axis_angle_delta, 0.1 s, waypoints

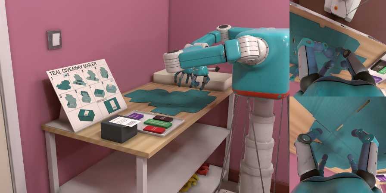R 508 -124 82, 20 1 -98, 0 100 1, 93, tips 0 -55 123, 51 0 123, 0 51 123, -51 0 123. L 325 49 113, -4 -4 -100, -91 40 2, 6, tips 0 0 123, 20 0 91, 0 -19 91, -20 0 91. Base. Camera -275 1642 535, 50 -82 -27, -86 -52 0

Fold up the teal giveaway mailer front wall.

right position: 2.3 2.0 -5.3; rotation: 0.03 1.00 0.04 11.0; gripper: 7.2; thumb: 0.0 1.3 0.0; index: -0.9 0.0 0.0; middle: 0.0 -0.9 0.0; ring: 0.9 0.0 0.0
left position: -0.7 -2.7 -1.9; rotation: -0.15 0.10 -0.98 15.9; gripper: 0.6; thumb: 0.0 0.0 0.0; index: 0.0 0.0 0.1; middle: 0.0 0.0 0.0; ring: 0.0 0.0 0.1
base: 0.0 0.0 0.0
